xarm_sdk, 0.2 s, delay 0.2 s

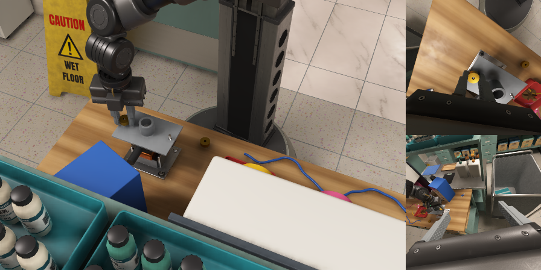R 443 -373 428, 74 34 -58, 42 -91 -1, 110. L 530 -3 121, 1 0 -100, -45 89 0, 23. Camera 1029 536 972, -51 -33 -79, -54 84 -1
right.set_servo_cartesian([442.9, -372.7, 428.0, -179.2, -54.4, 24.0])
right.set_gripper_position(850)
left.set_servo_cartesian([530.0, -2.8, 120.9, -180.0, 0.4, -153.4])
left.set_gripper_position(179)

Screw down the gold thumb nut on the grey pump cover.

right.set_servo_cartesian([442.7, -372.5, 428.1, -179.2, -54.4, 23.9])
left.set_servo_cartesian([529.9, -3.1, 120.7, -180.0, 0.4, -153.4])
left.set_gripper_position(295)
